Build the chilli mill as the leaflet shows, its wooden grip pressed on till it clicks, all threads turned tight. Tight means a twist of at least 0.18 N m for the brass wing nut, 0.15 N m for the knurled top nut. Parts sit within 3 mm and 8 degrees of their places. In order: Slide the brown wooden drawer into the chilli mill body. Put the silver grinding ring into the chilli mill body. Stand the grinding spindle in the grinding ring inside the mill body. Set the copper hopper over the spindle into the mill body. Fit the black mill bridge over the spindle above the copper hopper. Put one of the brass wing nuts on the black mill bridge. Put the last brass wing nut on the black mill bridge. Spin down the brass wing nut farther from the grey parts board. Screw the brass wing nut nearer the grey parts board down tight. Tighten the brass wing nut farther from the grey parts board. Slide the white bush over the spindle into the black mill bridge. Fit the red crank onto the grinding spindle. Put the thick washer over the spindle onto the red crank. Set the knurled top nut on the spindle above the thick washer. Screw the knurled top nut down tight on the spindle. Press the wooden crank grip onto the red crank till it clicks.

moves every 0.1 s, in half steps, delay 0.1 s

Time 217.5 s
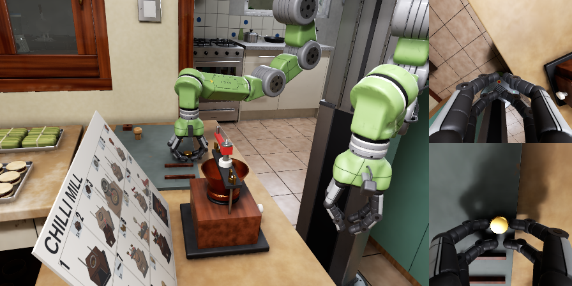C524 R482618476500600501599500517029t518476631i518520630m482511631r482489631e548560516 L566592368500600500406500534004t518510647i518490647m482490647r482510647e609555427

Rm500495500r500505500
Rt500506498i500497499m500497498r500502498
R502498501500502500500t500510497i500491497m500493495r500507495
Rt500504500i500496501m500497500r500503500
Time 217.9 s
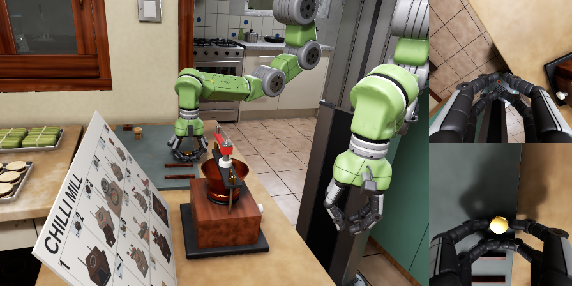C524 R482618476500600501599500517025t518479630i518520630m482506630r482493630e548560516 L566592368500600500406500534004t518510647i518490647m482490647r482510647e609555427

Rt500504499i500496498m500496498r500504498
Rt500507497i500491495m500491495r500508495
R501498503t500510495i500487493m500487492r500512492 L500498504
R502482501m500488492 L492500521499498506500e505504512
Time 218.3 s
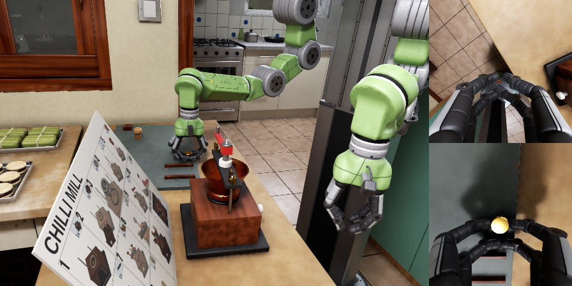C524 R483618476500600501599500516023t518480631i518519630m482506630r482494630e548560516 L566592368500600500406500534004t518510647i518490647m482490647r482510647e609555428

R503462495t500510496i500486494m500487493r500513493 L480500541500494513500e513514527
R509440473t500509497i500488495m500489494r500512494 L458500566501488525500
R517426448498504499500t500508497i500489495m500490494r500510494 L440498584503482535500
R522412424498506499500t500508496i500487494m500488493r500511493 L424490590503478544500
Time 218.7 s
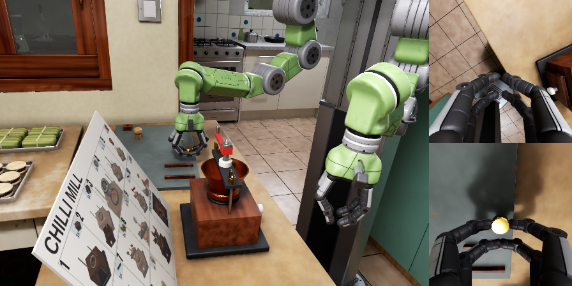C524 R483612474500600501599500516022t518482631i518520630m482505631r482494631e548557515 L561592376491600500405491529004t518510647i518490647m482490647r482510647e611558432

R527406410500506500500t500509495i500486493m500487492r500513492 L414482587504476551500
R527402404500506500500i500485493 L408470582504474555500
R527402404500508500500 L408458577503472557500
R527402404498510499500 L413444573504472560500
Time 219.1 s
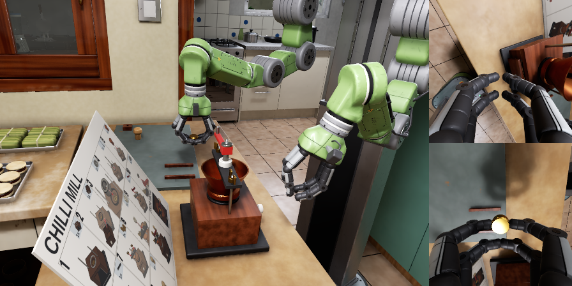C524 R488591454499600501599500511022t518482631i518520630m482505631r482494631e542546504 L541588395455589496411455511004t518510647i518490647m482490647r482510647e618574443

R529400405498510499500 L418432575505472563500
R528402407498508499500 L431424580505470563500
R529406405498510499500 L444426586504472560500
R533424393498510499500e485426423 L456448594502480546500
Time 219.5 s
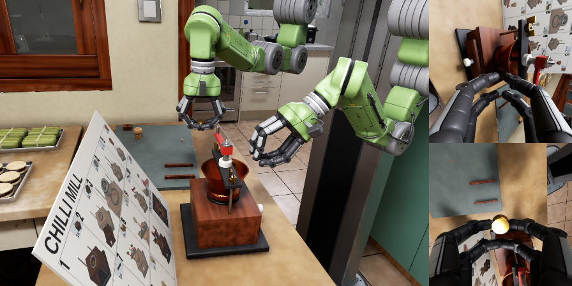C524 R494571434500600500600500504022t518482631i518519630m482505631r482494631e538531490 L525574411425564485436423493004t518510647i518490647m482490647r482510647e630578449

R535446381498512499500e488438416 L460478590502490528500
R536466373497512501500 L455504554502496514500e503502486
R535476370497512501500 L451518514e478502491
R534480374497510501500 L458516495e472500497
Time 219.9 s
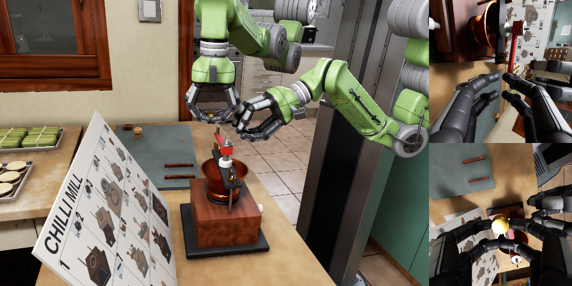C524 R501561410500600501600500496022t518482631i518519630m482505631r482494631e536520471 L515570424416550479451414488004t518510647i518490647m482490647r482510647e632579447

R532486386497508501500 L471512495e477504497
R526496417 L485504499e485502499
R519506449496504500500 Le494502499
R508510479
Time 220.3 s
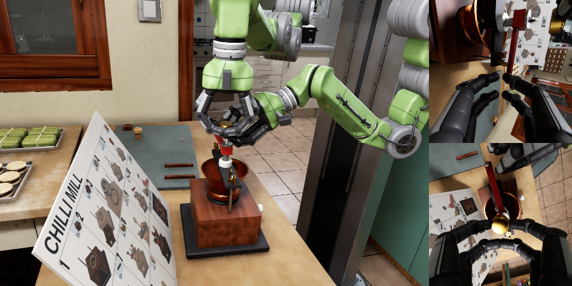C524 R507559388500600502600500491022t518482631i518519630m482505631r482494631e536514456 L509572423416550480452413488004t518510647i518490647m482490647r482510647e629579446

hold
hold
hold
hold
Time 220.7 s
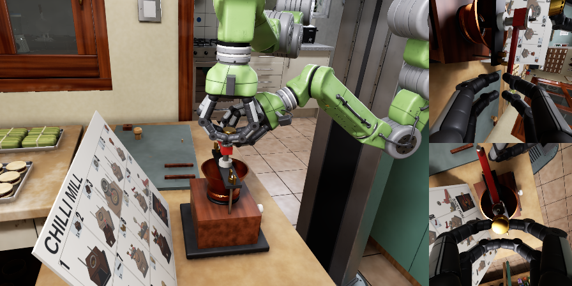C524 R507560386501600500599499490022t518482631i518519630m482505631r482494631e536515456 L510572423416550480452413488004t518510647i518490647m482490647r482510647e629579446

R501498503
R502498505
R502502510
R500504513
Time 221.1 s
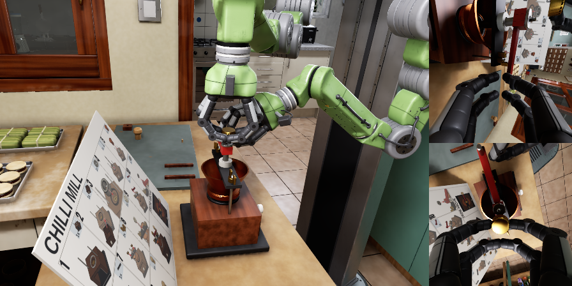C524 R507560387500600500599499490022t518482631i518519630m482505631r482494631e536516456 L510572423416550480452413488004t518510647i518490647m482490647r482510647e629579446

R500504513
R498504513
R500506513
R500504513
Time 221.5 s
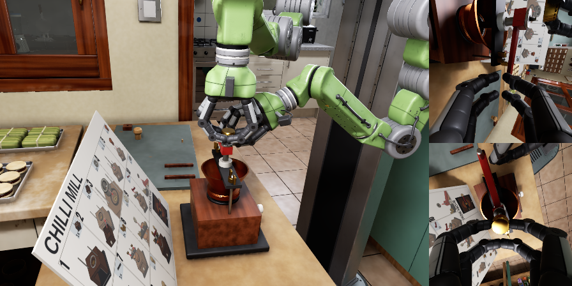C524 R507561389501600500599499490022t518482631i518519630m482505631r482494631e536518458 L510572423416550480452413488004t518510647i518490647m482490647r482510647e629579446

R501504512
R500504509
R501508507
R502510505
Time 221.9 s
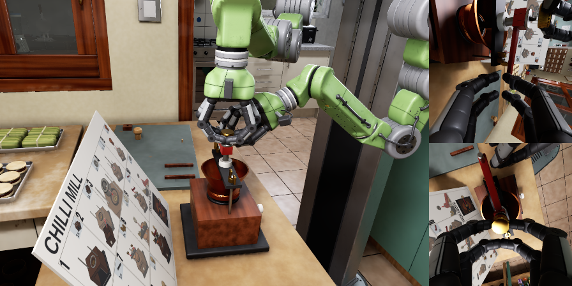C524 R507563390500600500599500490022t518482631i518519630m482505631r482494631e536519459 L510572423416550480452413488004t518510647i518490647m482490647r482510647e629579446

R501510503
R501508503
hold
Ri500486494
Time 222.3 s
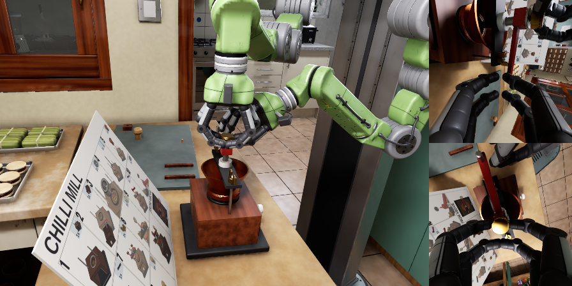C524 R507565390501600500599499490022t518482631i518520630m482505631r482494631e537521459 L510572423416550480452413488004t518510647i518490647m482490647r482510647e629579446

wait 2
R501502503t500506497i500491496m500492495r500508495
Rt500501499i500498499m500498499r500502499
Rt500499500i500501500m500501500r500499500
Rt500498500i500501500m500502500r500498500
Rt500498500i500502500m500502500r500498500
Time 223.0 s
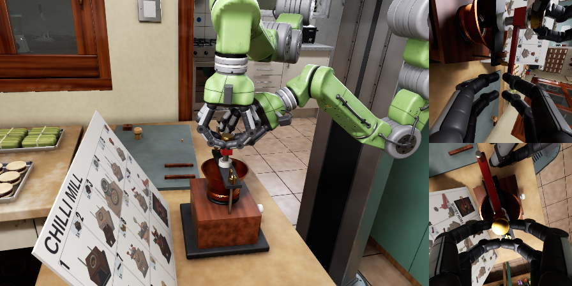C524 R507565390501600500599499490024t518480631i518521631m482507631r482493631e537521459 L510572423416550480452413488004t518510647i518490647m482490647r482510647e629579446

Rt500497500i500502500m500502500r500498500
Rt500494500i500507500m500510500r500490500
Rt500492500i500509500m500518500r500483500
Rt500496500i500506500
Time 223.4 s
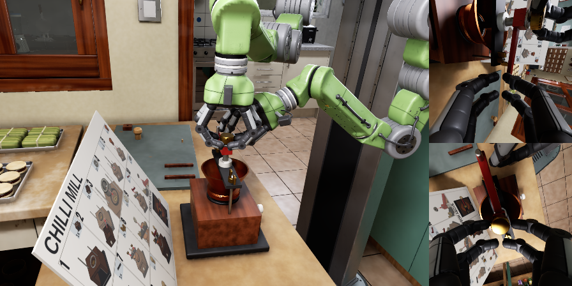C524 R507565390501600500599499490037t518474631i518527631m482516631r482484631e537521459 L510572423416550480452413488004t518510647i518490647m482490647r482510647e629579446

Rt500501500i500502500
Rt500502500i500498500
Ri500496500
R500498500m500500499
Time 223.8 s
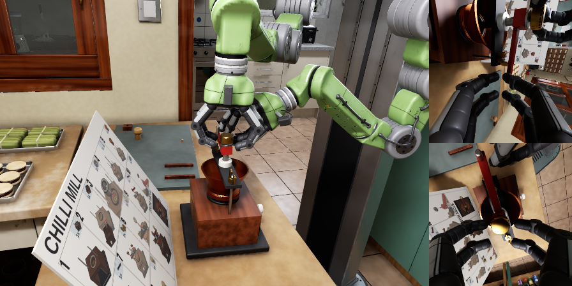C524 R507565390501600500599499490038t518474631i518528631m482526631r482475631e537521459 L510572423416550480452413488004t518510647i518490647m482490647r482510647e629579446

R500500491
R501500480499500502500
R500498473
R499498470
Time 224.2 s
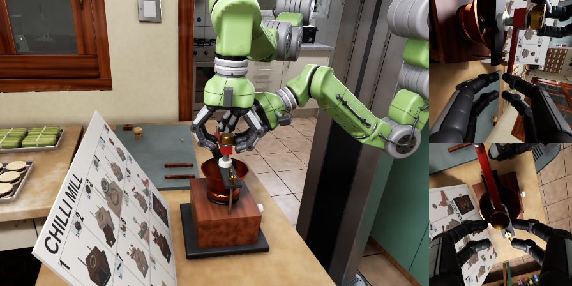C524 R507565386500600500599500490035t518474631i518526631m482526630r482475631e536519456 L510572423416550480452413488004t518510647i518490647m482490647r482510647e629579446

R499498475
R499498484
hold
R502498501
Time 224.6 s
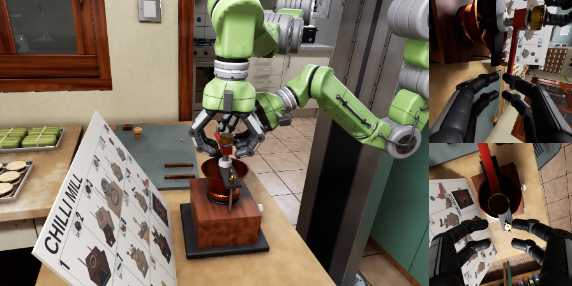C524 R506565382500600500599500490035t518474631i518526631m482526630r482475631e536515453 L510572423416550480452413488004t518510647i518490647m482490647r482510647e629579446

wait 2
R500498504
Rt500501500i500498500m500499500r500502499
R504496504t500505500i500495500m500495500r500506499
R511496505i500495500r500505500
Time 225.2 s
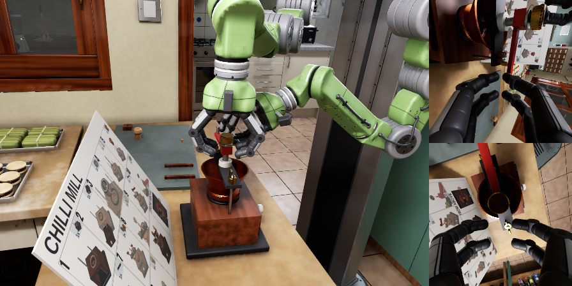C524 R506565382500600500599500490035t518474631i518525631m482525630r482475631e536515453 L510572423416550480452413488004t518510647i518490647m482490647r482510647e629579446

R517496506t500504500i500495500m500495500r500505500
R518496504502500501500t500502500i500495500m500495500r500505500
R518498504t500502500i500495500m500495500r500505500
R518498504t500503500i500495500m500495500r500505500
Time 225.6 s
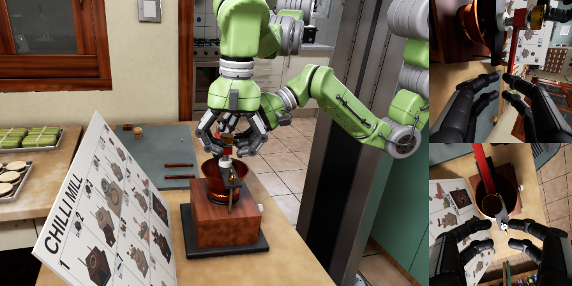C524 R509565382499600500599501490023t518480631i518518631m482519630r482482631e538516453 L510572423416550480452413488004t518510647i518490647m482490647r482510647e629579446

R515500505t500504500i500495500m500495500r500505500
R515496505t500504500i500495500m500495500r500505500
R515498514t500504500i500495500m500495500r500505500
R513498524t500504500i500495500m500495500r500505500
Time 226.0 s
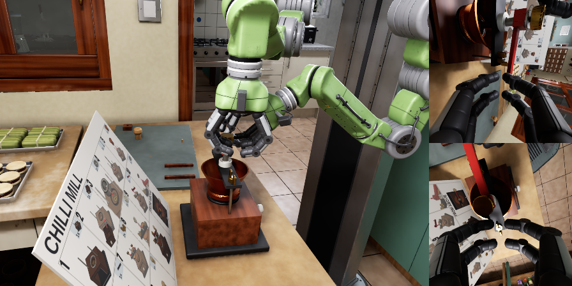C524 R512565382499600500599501490013t518484631i518513631m482513630r482487631e539517453 L510572423416550480452413488004t518510647i518490647m482490647r482510647e629579446

R488500525t500504500i500495500m500495500r500505500
R454498520t500505500i500495500m500495500r500505500
R430500514t500504500i500495500m500495500r500504500
R424500514t500504500
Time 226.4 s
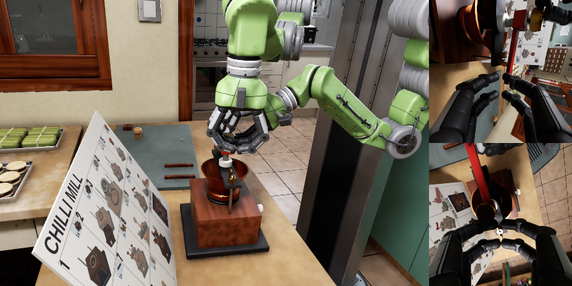C524 R510565385499600500600501490001t518490630i518507631m482508631r482493631e538519456 L510572423416550480452413488004t518510647i518490647m482490647r482510647e629579446

R449498504498500499500t500504500i500499499
R483498489t500505497i500490494m500491494r500510494
R539498484t500510492i500480486m500481487r500520486
R588496485t500515487i500473478m500474478r500527478
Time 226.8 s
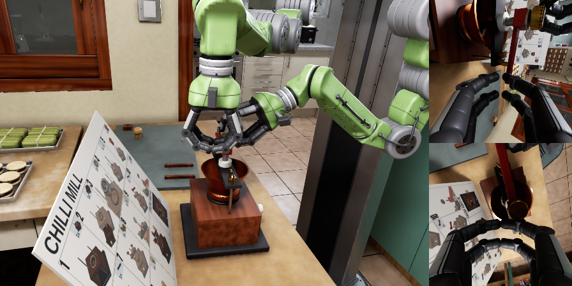C524 R500565384500600500599500490000t518494630i518506631m482506631r482495631e534514453 L509572423416550480451413488004t518510647i518490647m482490647r482510647e629579446

R586500502
R547498519t500515488
R492500525t500514489i500477481m500476481r500524480
R450500520t500510492i500482486m500481486r500519485
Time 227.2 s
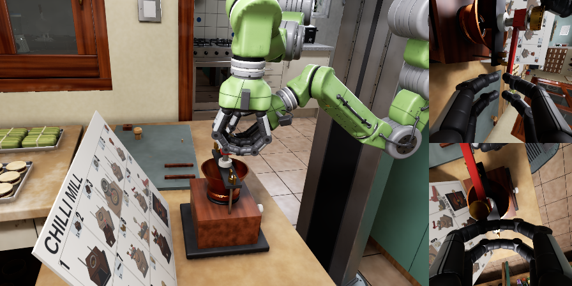C524 R514565384499600500599501490000t518495629i518504630m482505630r482495630e540520455 L510572423416550480452413488004t518510647i518490647m482490647r482510647e629579447

R425502516t500505495i500488491m500487491r500513490
R424502514t500501498i500494496m500494495r500506495
R447498503t500500499i500496498m500496497r500504497
R485496490t500507495i500486490m500486490r500514490
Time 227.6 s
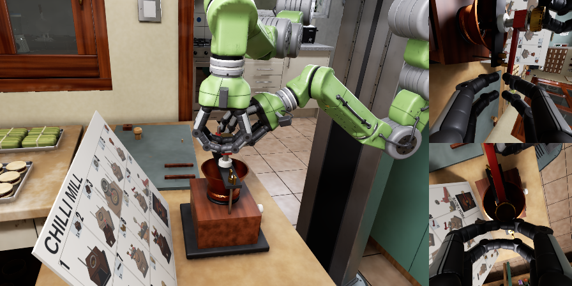C524 R503565386500600500600500490000t518494629i518505630m482505630r482495630e534517455 L510572423416550480452413488004t518510647i518490647m482490647r482510647e628579446

R539496484t500514490i500478482m500477483r500523482
R587498487t500516489i500476480m500475481r500525480
R584500502i500477481
R547500519
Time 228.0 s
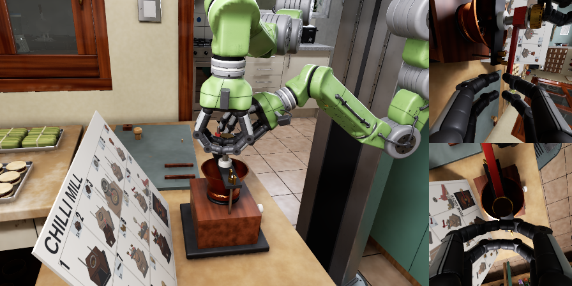C524 R508565383500600500599500490000t518494628i518504629m482505629r482495630e537517453 L509572423416550480451413488004t518510647i518490647m482490647r482510647e629579447

R490500524t501513490i500478482m500477482r500524481
R450500520t501509493i500483487m500482487r500518486
R425500516t501505496i500489492m500488492r500513491
R423500515t500501499i500495497m500495496r500506496
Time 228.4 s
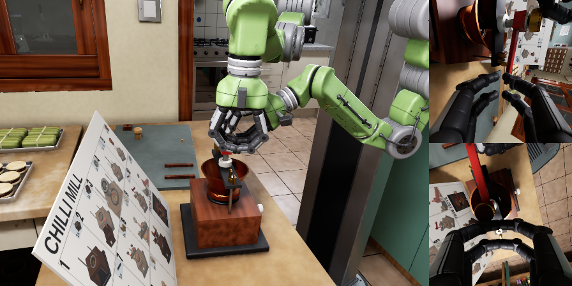C524 R508565385500600500600500490000t519494629i518504629m482505630r482495630e536519455 L510572423416550480452413488004t518510647i518490647m482490647r482510647e628579446

R449498504t500499500i500497499m500497498r500504498
R485498490t500507495i500487491m500487491r500514490
R539498484t500514491i500478483m500478483r500523482
R585496486t500516489i500477481m500476481r500525480
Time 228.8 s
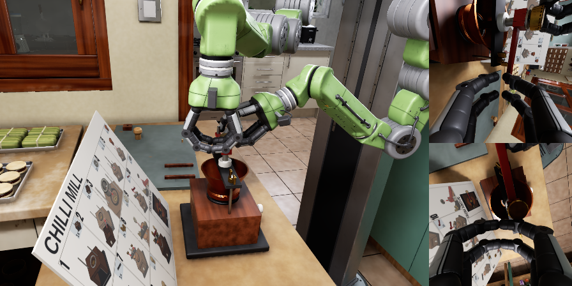C524 R501565384500600500599500490000t519493628i518504629m482505629r482495630e534515453 L509572423416550480451413488004t518510647i518490647m482490647r482510647e629579446

R584498502i500477481m500476481
R547500519
R492500525t500513490i500478482m500477482r500523481
R450500520t500509494i500483488m500482488r500518487
